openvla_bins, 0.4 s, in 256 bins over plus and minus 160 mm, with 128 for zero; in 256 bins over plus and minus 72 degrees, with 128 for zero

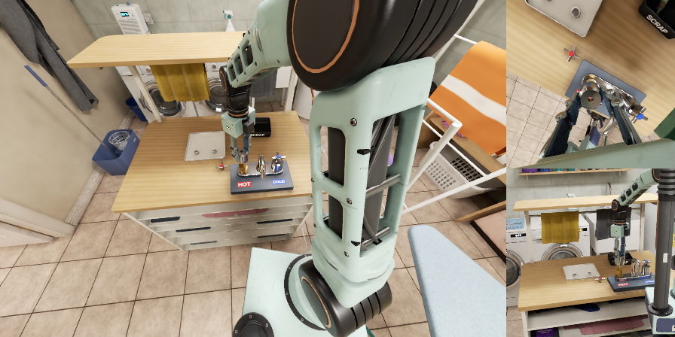R -45 -62 655, 0 60 80, 65 -61 46, 46. Camera 647, 0 -60 -80

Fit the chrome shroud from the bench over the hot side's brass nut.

129 145 151 128 128 128 69
